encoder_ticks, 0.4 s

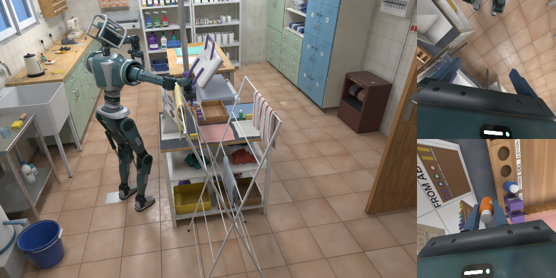R joints 57 84 -77 107 -96 65 156, 382 -419 136, 9 9 -99, 73 -69 0, 29. L joints 108 32 -83 117 -69 98 -93, 343 83 384, 0 0 -100, 0 100 0, 110. Torso joints 486. Base. Camera -1151 -1913 1134, 65 55 -52, 63 -78 -4
2702,3005,1167,3265,955,2793,3825,29,3272,2415,1105,3381,1262,3158,992,110,486,0,0,2048

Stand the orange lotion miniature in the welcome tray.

2764,2863,1147,3189,925,2844,3880,27,3271,2415,1105,3381,1262,3157,992,110,486,0,0,2048
